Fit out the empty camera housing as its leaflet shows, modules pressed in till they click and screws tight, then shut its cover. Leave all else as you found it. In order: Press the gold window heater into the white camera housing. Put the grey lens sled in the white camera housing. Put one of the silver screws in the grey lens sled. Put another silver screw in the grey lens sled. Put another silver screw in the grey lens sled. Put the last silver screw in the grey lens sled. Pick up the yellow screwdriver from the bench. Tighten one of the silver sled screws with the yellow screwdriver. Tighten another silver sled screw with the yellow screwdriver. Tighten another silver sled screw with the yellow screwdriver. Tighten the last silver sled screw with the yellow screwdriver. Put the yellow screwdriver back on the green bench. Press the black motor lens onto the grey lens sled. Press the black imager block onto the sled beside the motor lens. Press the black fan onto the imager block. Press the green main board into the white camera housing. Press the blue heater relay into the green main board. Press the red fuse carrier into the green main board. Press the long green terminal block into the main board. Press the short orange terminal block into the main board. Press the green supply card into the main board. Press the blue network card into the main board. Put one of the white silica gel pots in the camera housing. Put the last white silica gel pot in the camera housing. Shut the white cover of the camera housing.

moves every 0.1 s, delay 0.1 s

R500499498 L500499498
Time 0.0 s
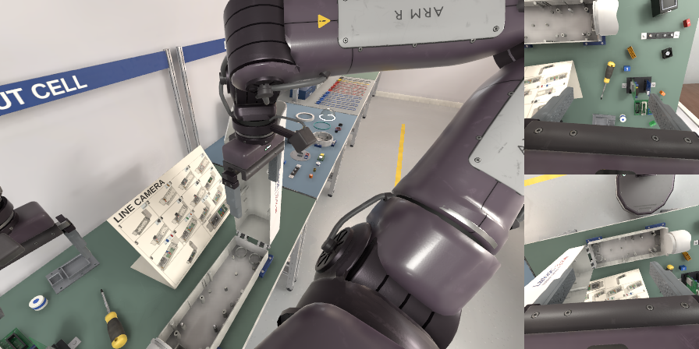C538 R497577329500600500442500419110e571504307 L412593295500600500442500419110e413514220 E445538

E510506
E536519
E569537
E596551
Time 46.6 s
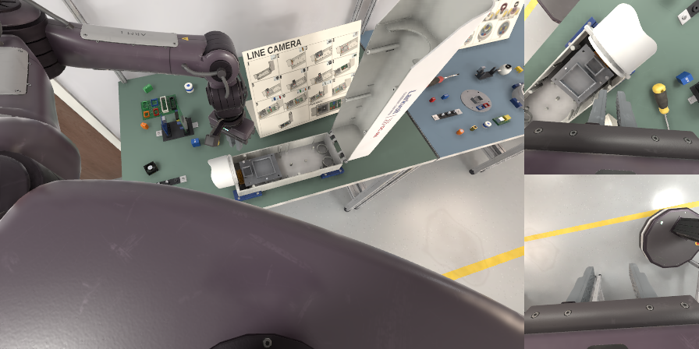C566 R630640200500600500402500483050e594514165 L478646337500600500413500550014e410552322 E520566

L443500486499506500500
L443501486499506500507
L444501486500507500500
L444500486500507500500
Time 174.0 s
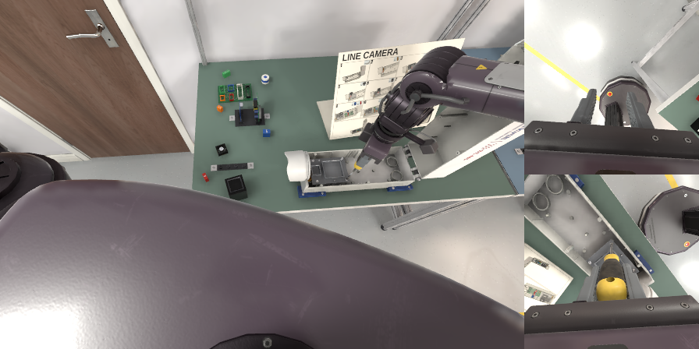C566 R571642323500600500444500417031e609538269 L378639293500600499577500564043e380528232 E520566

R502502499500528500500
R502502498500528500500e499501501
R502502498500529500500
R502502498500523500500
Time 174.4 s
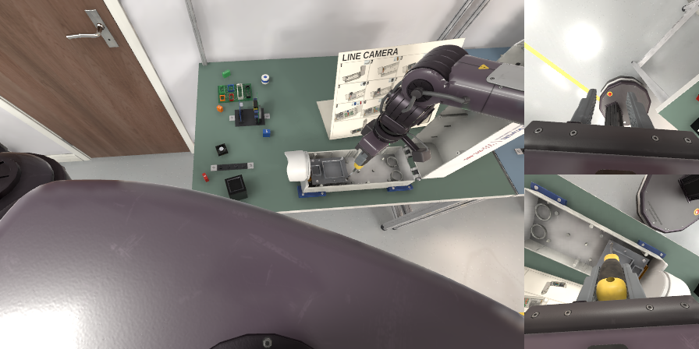C566 R571642323500600500417500445031e609540269 L378639293500600499577500564043e380528232 E520566

hold
hold
R501502498500504500500
hold
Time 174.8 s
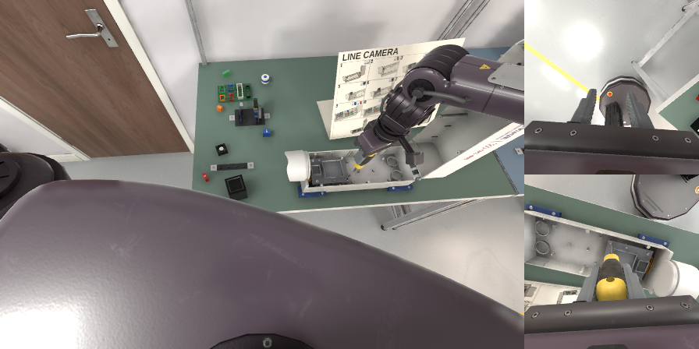C566 R571641323500600500408500460031e610541268 L378639293500600499577500564043e380528232 E520566

hold
R501501498500500500500
R501499498500497501500
R501493498500497501500
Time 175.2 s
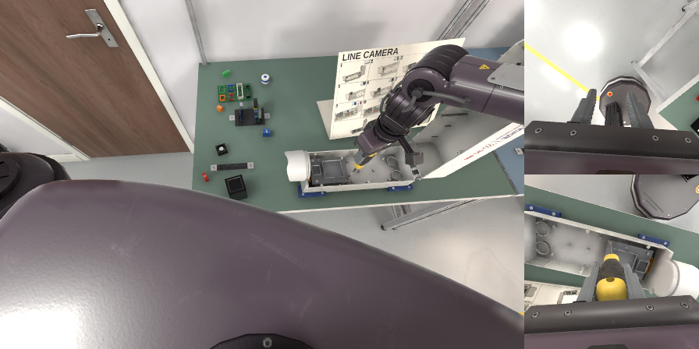C566 R571641323501600500408501460031e610541268 L378639293500600499577500564043e380528231 E520566

R500487498500494500500
R499487498500477500500e495485503
R498491498500458500500
R500493499500450500500
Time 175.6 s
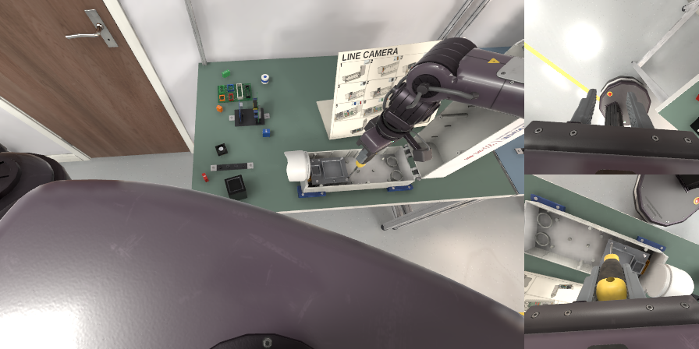C566 R571638323500600500417500444031e609537268 L378639293500600499577500564043e380528231 E520566

R500494500500449500500
R501496502500449500500e492487505
R500498503500449500500e490486506
R500499506500449500500
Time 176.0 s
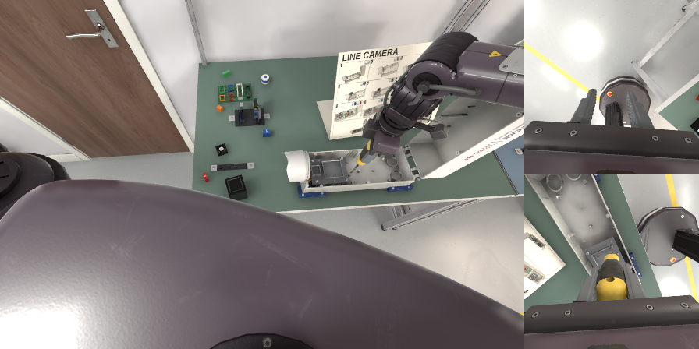C566 R571636323500600500481500402031e607532269 L378639293500600499577500564043e380528231 E520566

R501499508501449500500e492497507
R500498510501448500500e492498507
R501499511500448500500e493502507
R501499511500449500500e492503508
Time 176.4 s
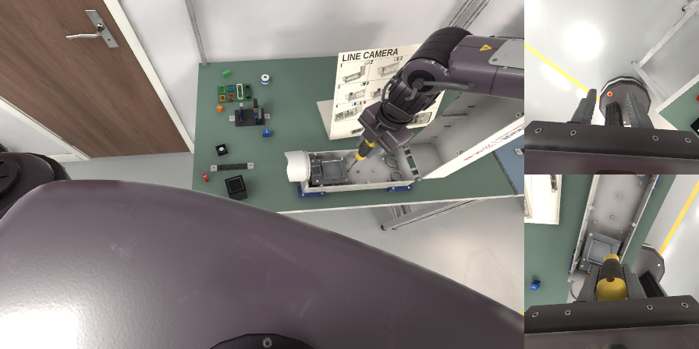C566 R571636328500600500557500418031e603529272 L378639293500600499577500564043e380528231 E520566

R501500512500449500500e492503508
R501500513501448500500e492504508
R501499512500449501500e490501508
R501499512500449500500e490502508
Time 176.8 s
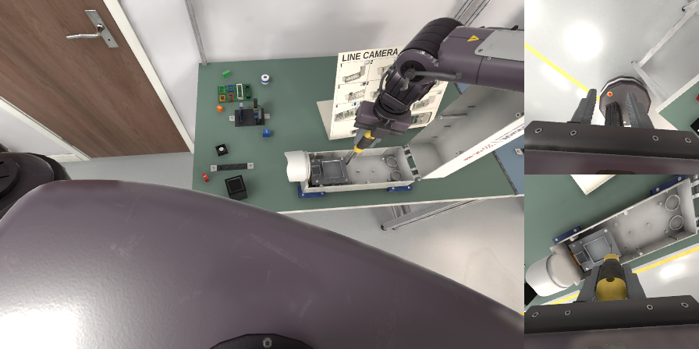C566 R571636334500600500599500483031e600530275 L378639293500600499577500564043e380528231 E520566

R501499512501449500500e491502507
R501499510500448500500e492502506
R502498509500448500500e494504505
R501499506500449501500e494503505
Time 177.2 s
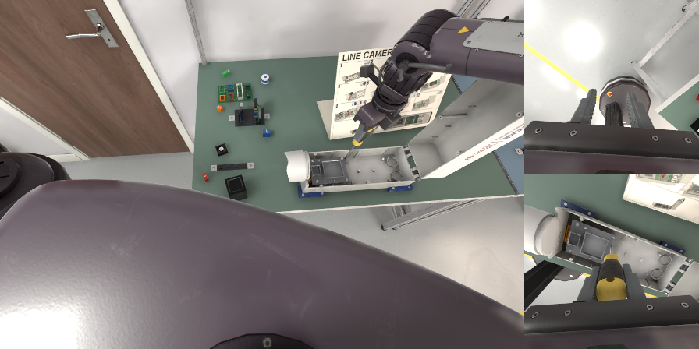C566 R571635339500600500581500559031e596530278 L378639293500600499577500564043e380528231 E520566

R501500504500449501500e494503505
R501501502501448500500e496504504
R500504500501448500500
R500504500500449500500
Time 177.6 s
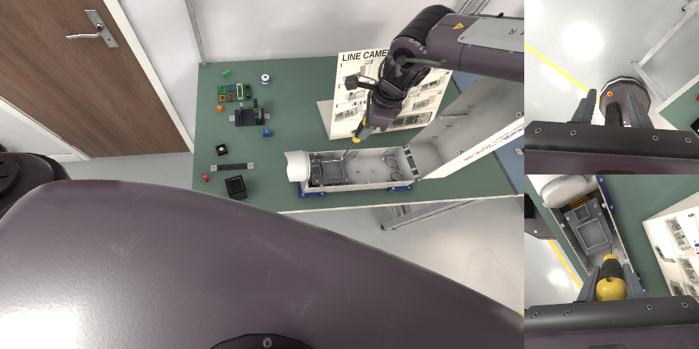C566 R571636342500600500514500599031e595532279 L378639293500600499577500564043e380528231 E520566

R500503500500452500500
R500501500500471500500
R501500498500491500500
hold
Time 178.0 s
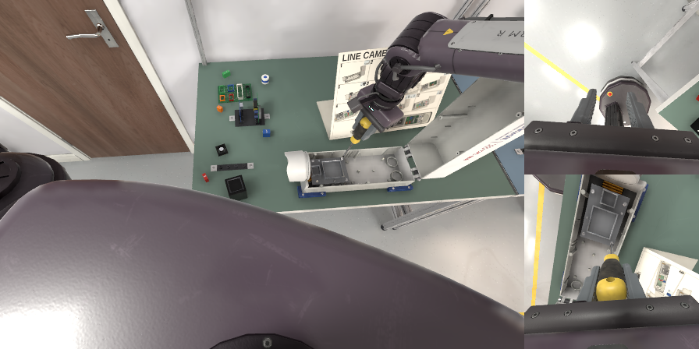C566 R571638343500600500452500587031e591529281 L378639293500600499577500564043e380528231 E520566

R501499498
hold
R501502499
R501505499
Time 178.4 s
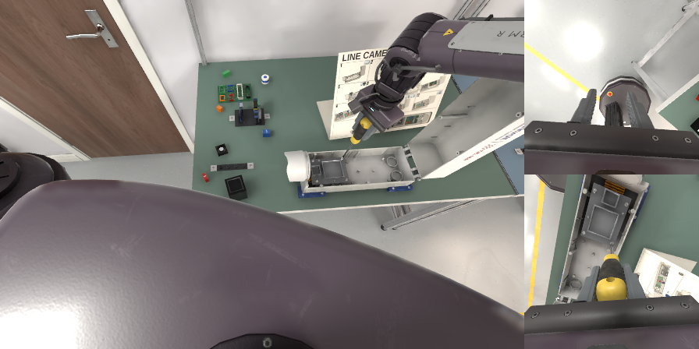C566 R571638342500600500451500587031e591529281 L378639293500600499577500564043e380528231 E520566

R501505499500504500500
R502504499500511500500
R502503498500528500500
R501501497501546500500
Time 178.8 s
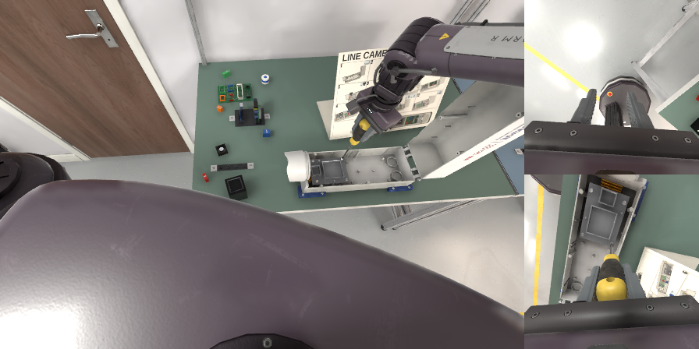C566 R571640343500600500458500591031e592531281 L378639293500600499577500564043e380528231 E520566

R501501496501554500500
R501500497500554500500
R501500498500555500500
R501500498500555500500
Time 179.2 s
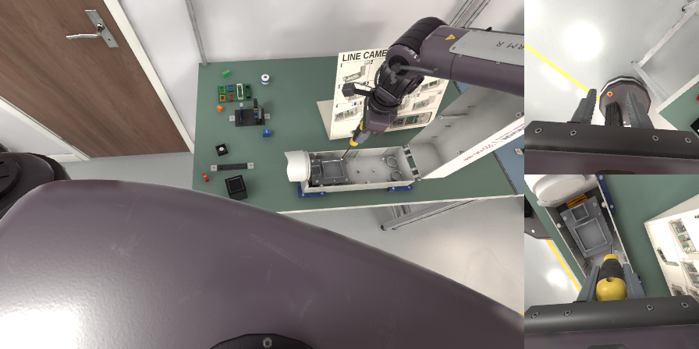C566 R571641342500600500533500594031e596537280 L378639293500600499577500564043e380528231 E520566

R500500497500554499500
R500500497500554499500
R500500498500555500500
R500500498500555500500e500507500
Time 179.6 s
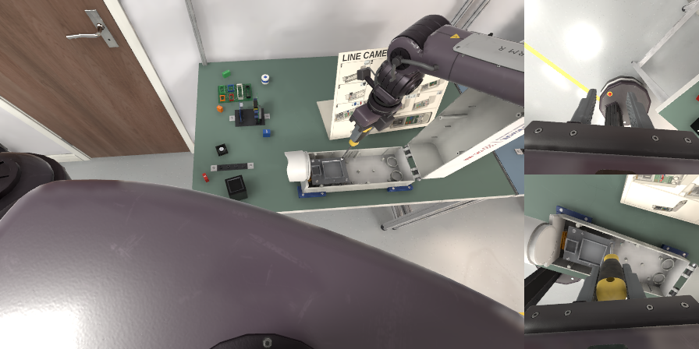C566 R571641341500600500593500538031e599543278 L378639293500600499577500564043e380528231 E520566

R500500498500555499500e498501502
R499500499500555499500e496501502
R500500499500555499500e495500503 Le499499503
R500500500500555499500e496500503
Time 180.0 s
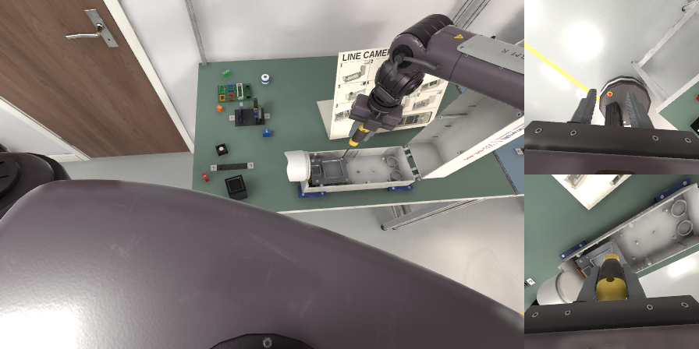C566 R570641342499600500589501455031e599545278 L378639293500600499577500564043e380528231 E520566

R500500500500555499500e495500503 Le499498504
R500500500500555499500e496501503
R501500500500555499500e496501502
R501501500500554499500e496501503
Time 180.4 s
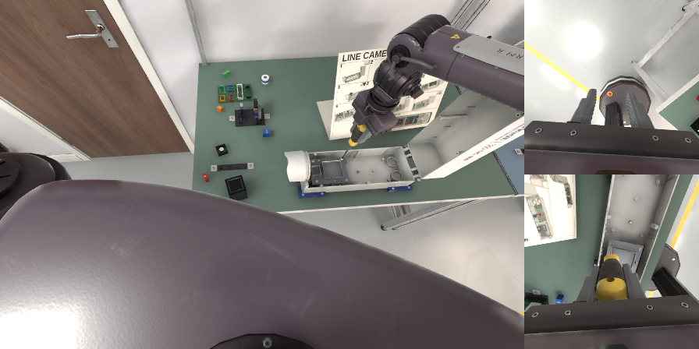C566 R570641342499600500525500403031e599545279 L378640293500600499577500564043e380528232 E520566

R501501500500555499500e496501503
R502501500500555499500e496499503
R502501500500555500500e497501502 Le499499503
R502501499500555499500e497501502
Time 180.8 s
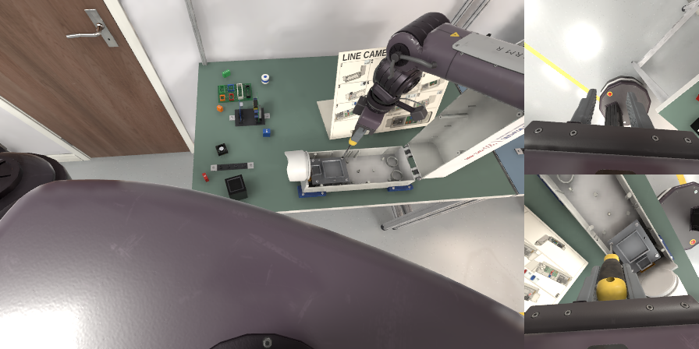C566 R570641343499600500443500418031e598545279 L378639293500600499577500564043e381527232 E520566

R502501499500554499500e497501502 Le499504499
R503501499500554500500e498502502 Le499505499
R503501498500555500500e498501501 Le499504501
R503501498500551499500
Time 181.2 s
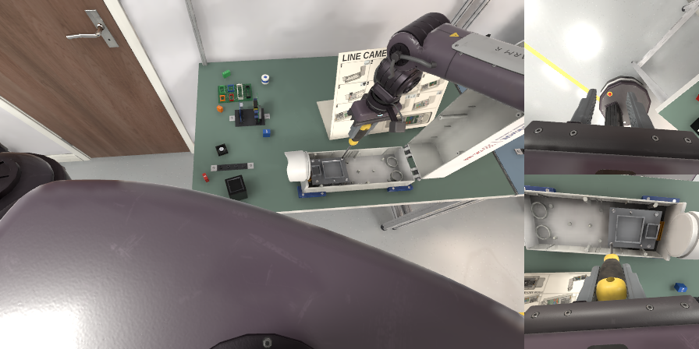C566 R571641343500600500401499488031e598546279 L378639293500600499577500564043e380528231 E520566

R502501498500531499500e499503502
R502501498500511500500
hold
hold
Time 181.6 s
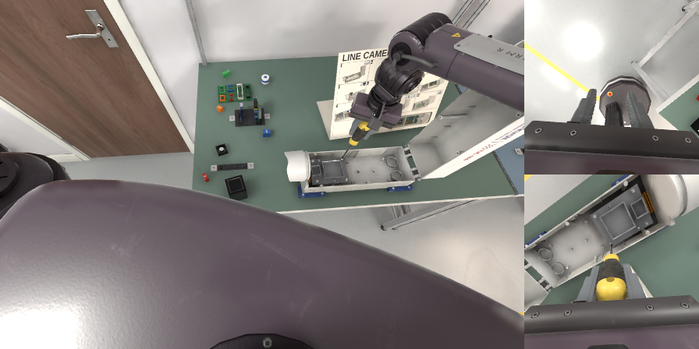C566 R571641343499600500407499537031e598546279 L378639293500600499577500564043e380529231 E520566

R500497498500496499500
R499495498500490499500
R499495499500472499500
R498497499500454500500
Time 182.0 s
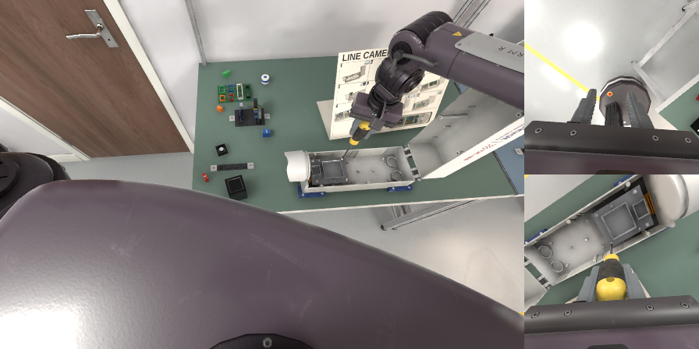C566 R571640343500600500405500531031e598545279 L378639293500600499577500564043e380529231 E520566

R499498498500447500500e495487503
R499499497500445500500
R499498498500445500500e493485503
R500499497500446500500
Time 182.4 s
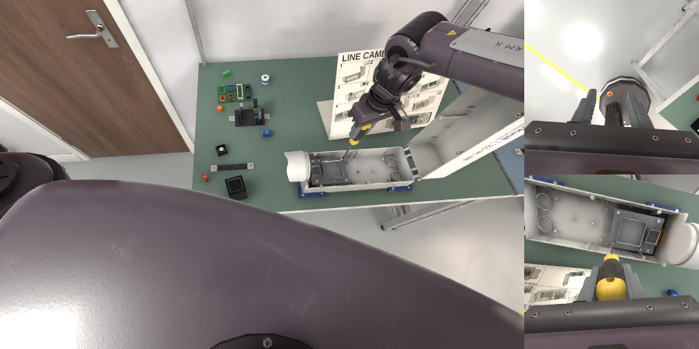C566 R570640343500600500410500455031e596541280 L378640293500600499577500564043e380529231 E520566

R500499497500446500500
R500499497500445501500
R501498497500445501500e497495501
R501499497501446500500e499498500
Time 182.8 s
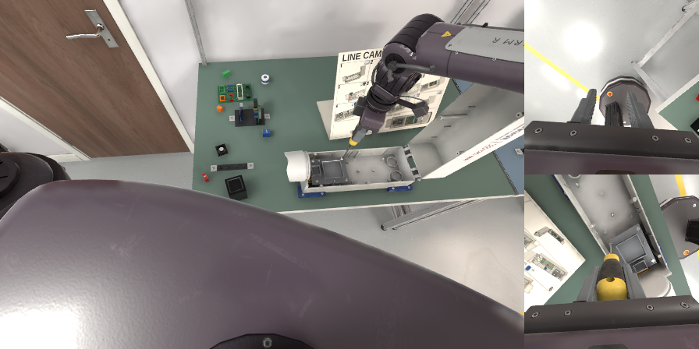C566 R570640342500600500474500403031e594535280 L378639293500600499577500564043e380529231 E520566

R501499497501446500500e500501500
R502499497500445500500e501503500
R502500498500445500500e500504501
R502499498500446500500
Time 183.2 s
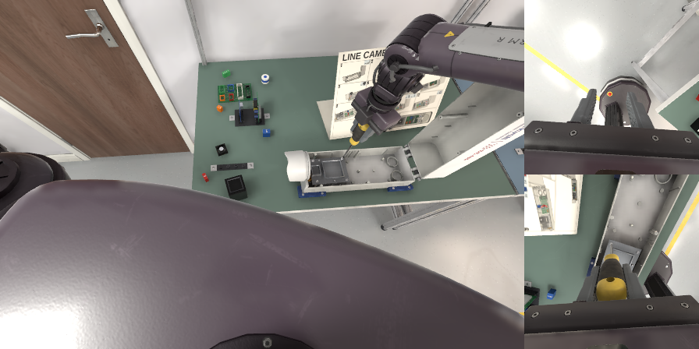C566 R570639342500600500555500417031e595534280 L378639293500600499577500564043e380529231 E520566

R502499498500446500500e498499501
R501499499500445500500e501503500
R502500498500445500500e500501500
R503499499500445501500e500501500
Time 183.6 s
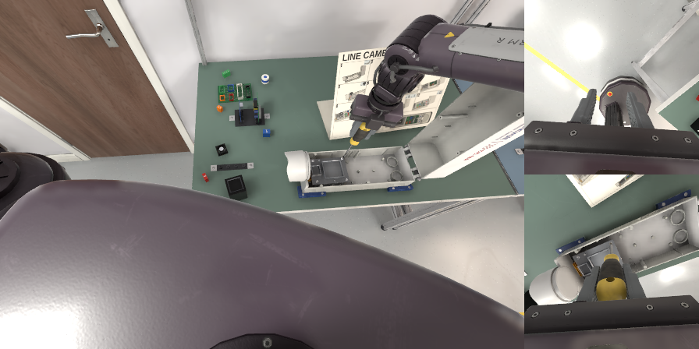C566 R571640341500600500599500486031e595534280 L378639293500600499577500564043e380529231 E520566

R502499499500446501500e499502501
R501499499500446500500e499502501
R501499500500445500500e497500502
R501499500500449500500e497500502
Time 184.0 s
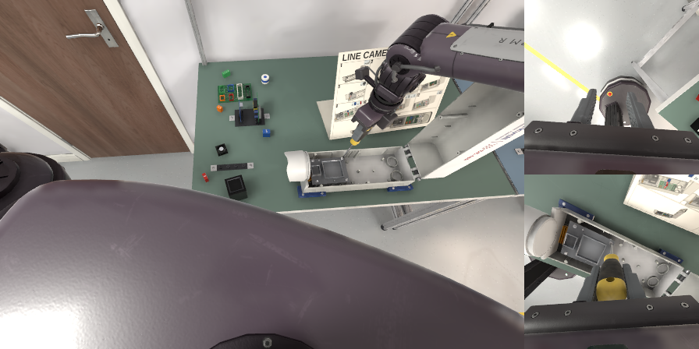C566 R571639342500600500576500565031e595534280 L378639293500600499577500564043e380529231 E520566

R501502499500469500500
R501506498500494500500
R500504498501522501500
R501502497500545500500
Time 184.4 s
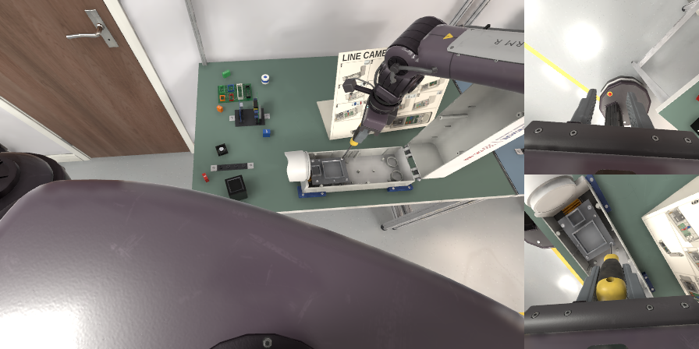C566 R571641342500600500539500592031e594535280 L378639293500600499577500564043e380529231 E520566

R500502498500554500500
R500502498500556500500
R500502498500556500500
R500502498501556500500e503511498
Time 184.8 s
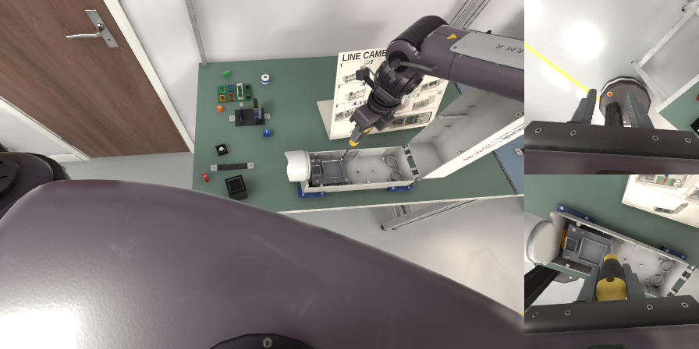C566 R571641342500600499591500541031e597541280 L378639293500600499577500564043e380529231 E520566

R500502498501557499500
R500502499500557499500
R501502499500556500500e500506501
R501502499500556500500e498498502
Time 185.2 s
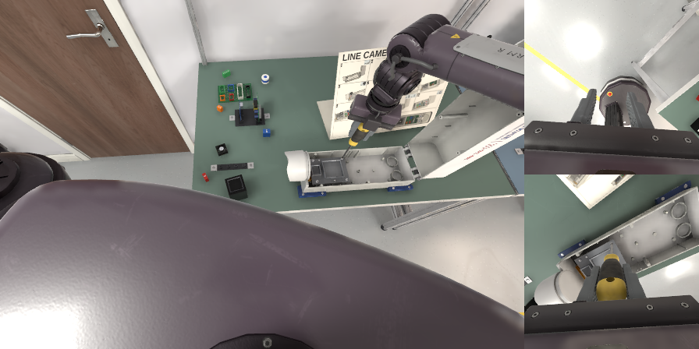C566 R570641342500600500591500458031e599546279 L378639293500600499577500564043e381529231 E520566

R500502499500556499500e497501503
R500502499500556499500e497501502
R501502499500556499500e497501502
R501502500500557499500e496503502
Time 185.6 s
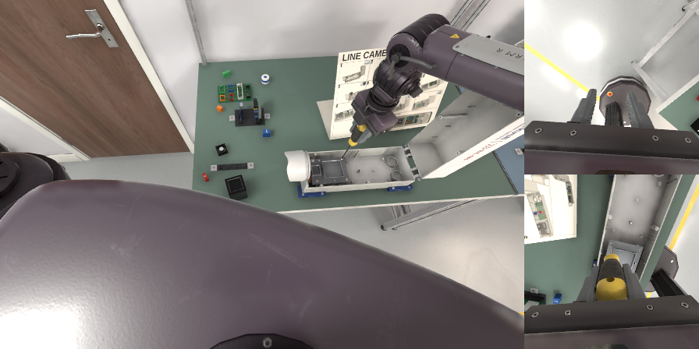C566 R570641342499600500528500404031e598545279 L378639293500600499577500564043e380529231 E520566

R502502500500557499500e496502502
R502502500500556500500e498503502
R502502499500556500500e498501501
R502502499500557499500e497502502
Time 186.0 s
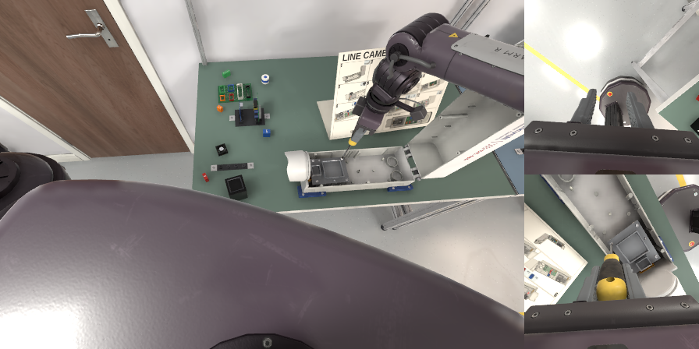C566 R570641343500600500445500416031e598546279 L378639293500600499577500564043e380529231 E520566

R502502499500556500500e499501502
R503502499500556500500e498499501
R503502498500556500500 Le499498503
R502502498500552500500
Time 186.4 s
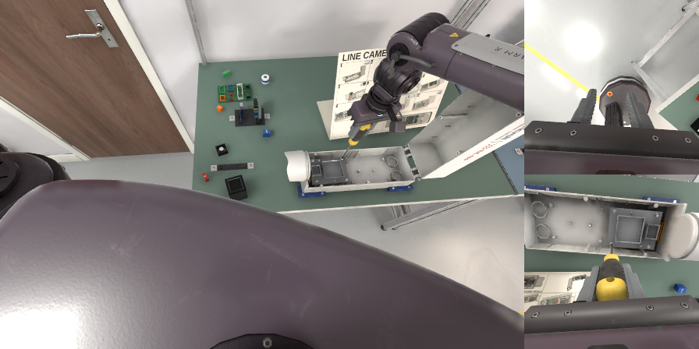C566 R570641343500600500401500487031e598545280 L378639293500600499577500564043e380529231 E520566

R502502498500533500500
R501502498500512500500
hold
hold
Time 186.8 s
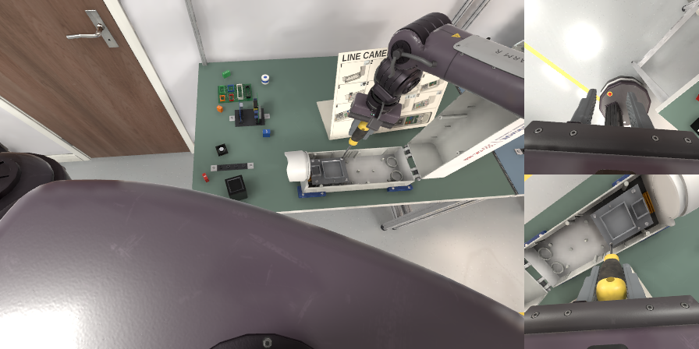C566 R571641343500600500407500536031e598548279 L378640293500600499577500564043e380528232 E520566

R501498498500497500500e498494502
R501495498500491500500e497487502
R500494498500473500500e495484503
R499497498500455500500e493485504
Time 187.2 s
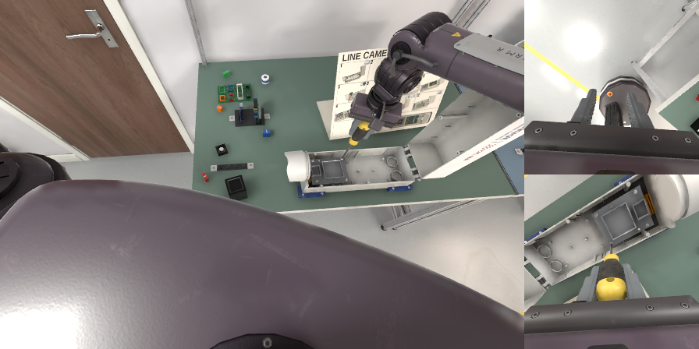C566 R571640343500600500405500530031e598545279 L378639293500600499577500564043e380528231 E520566

R499498498500448500500
R499499498500446500500
R499499498500445500500
R500499497500445500500
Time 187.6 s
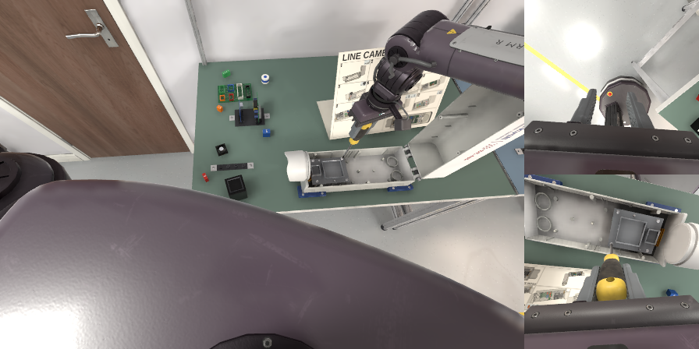C566 R570639343500600500410500455031e596539280 L378639293500600499577500564043e380528231 E520566

R500499497501446500500
R500499497501446500500
R501499497500445500500e497495501
R501499497500445500500e499501501
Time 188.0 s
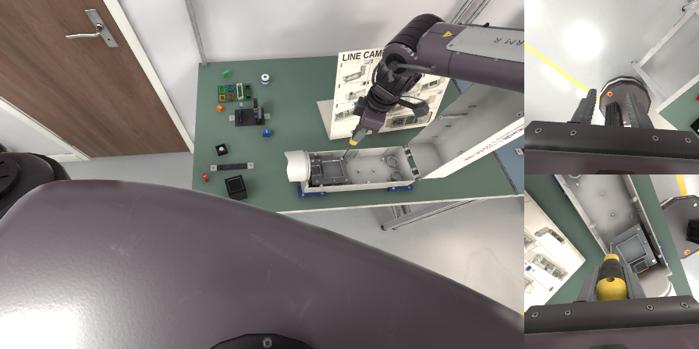C566 R570640342500600500474500403031e594534280 L378639293500600499577500564043e380528231 E520566

R501499497500446500500e500500500
R502499497500446500500e500500500
R502499498500445500500e500501500
R502499498500445500500e501504500
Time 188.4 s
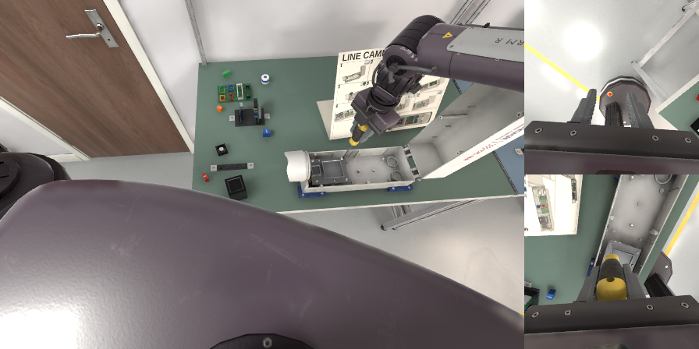C566 R570640342500600500555500417031e594534280 L378639293500600499577500564043e380528231 E520566

R502499498500446500500
R502499498500446501500e498498501
R502499499500445501500e501503500
R502500499500445500500e499502501
